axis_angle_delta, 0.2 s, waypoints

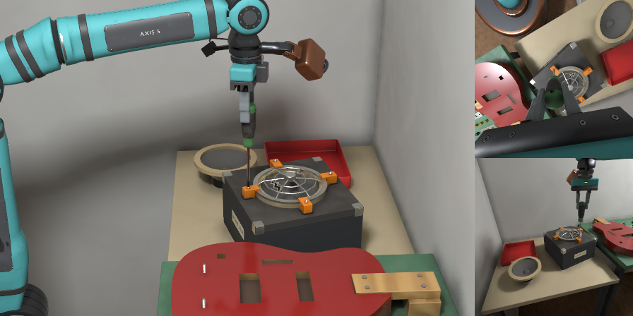R 554 -230 1106, 0 -1 -100, 74 67 -1, 31. Base. Camera -357 -1456 1814, 52 72 -47, 81 -59 -2

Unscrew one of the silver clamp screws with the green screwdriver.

position: 0.0 0.1 -0.6; rotation: 0.99 0.17 -0.01 0.4; gripper: 0.0
base: 0.0 0.0 0.0
